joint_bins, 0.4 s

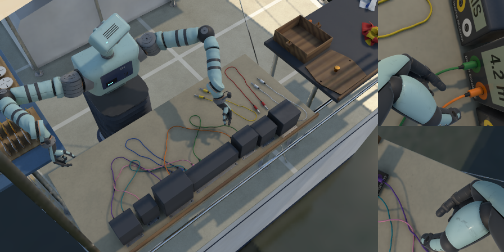R joints 119 131 -98 123 -98 72 -77, 438 -422 220, 56 66 -50, 18 -68 -71, 18, tips 13 18 105, 13 61 105, 5 37 62. L joints 101 80 -101 97 -115 47 -20, 654 316 91, 71 -54 -45, 0 -64 77, 19, tips 12 -18 104, 13 -61 105, 6 -37 62. Torso joints 170. Base. Camera 1367 -400 1628, -45 30 -84, 60 80 -3

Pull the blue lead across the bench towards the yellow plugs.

128 128 128 128 128 128 128 58 128 128 128 128 128 128 128 128 128 131 134 129 134 129 133 125 60 128 128 128 128 128 128 128 128 128 128 128 128 128
